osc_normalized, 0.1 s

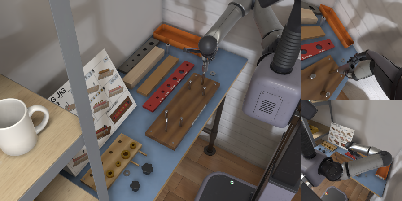R 347 -197 153, 0 0 -100, 8 -100 0, 18, tips 13 24 105, 20 55 106, 6 54 105, -8 36 48. Base. Camera 54 883 1113, 31 -60 -74, -88 -47 0

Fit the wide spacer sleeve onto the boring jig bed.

[0.000, 0.000, 0.000, 0.000, 0.000, 0.000, 0.92, 0.000, 0.000, 0.000, 0.000, 0.000, 0.000, 0.000, 0.000, 0.000, 0.000, 0.000, 0.000, 0.000, 0.000, 0.000]
